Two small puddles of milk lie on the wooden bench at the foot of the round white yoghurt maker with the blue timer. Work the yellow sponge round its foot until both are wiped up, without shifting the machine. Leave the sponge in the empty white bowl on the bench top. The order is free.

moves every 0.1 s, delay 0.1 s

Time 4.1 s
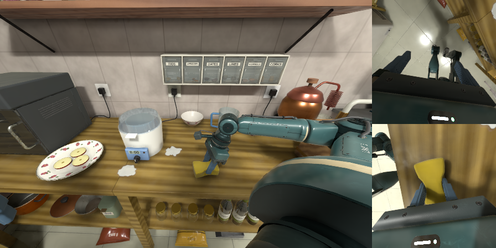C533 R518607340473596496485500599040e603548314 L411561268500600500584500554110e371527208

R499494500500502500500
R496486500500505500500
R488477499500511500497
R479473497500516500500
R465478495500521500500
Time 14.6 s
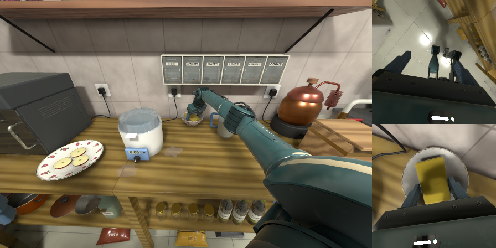C533 R506599435476589539585500552072e542551342 L411561268500600500584500554110e371527208

hold
R500496499
R501490498
R503480496
R505472493
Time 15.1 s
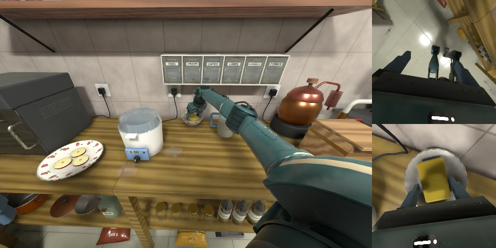C533 R506596435476589539585500552072e543551342 L411561268500600500584500554110e371527208

R507466487
R510462482
R512465481e534488494
R512471481
R509480485
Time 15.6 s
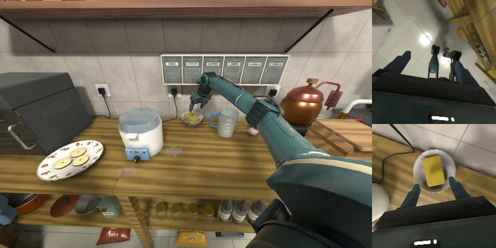C533 R512578426477589539585499552072e559546341 L411561268500600500584500554110e371527208

R505487491
R502493495 L500500500
hold
R500500500
hold
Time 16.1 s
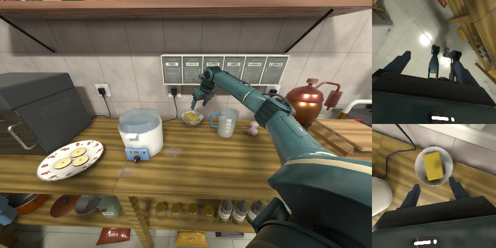C533 R514573422477589539585499552072e565544339 L411562268500600500584500554110e371527208

hold
hold
hold
hold
hold
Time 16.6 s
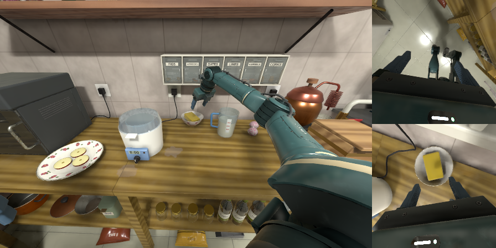C533 R514574422477589539585500553072e565544339 L411562268500600500584500554110e371527208

hold
hold
hold
hold
hold
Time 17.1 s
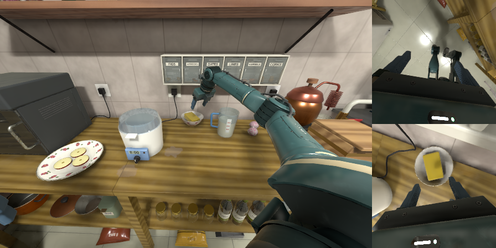C533 R514574422477589539585500553072e565544339 L411562268500600500584500554110e371527208

hold
hold
hold
hold
hold
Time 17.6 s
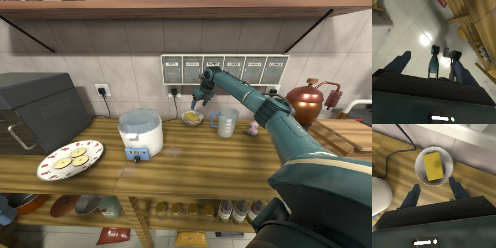C533 R514574422477589539585500553072e565544339 L411562268500600500584500554110e371527208

done
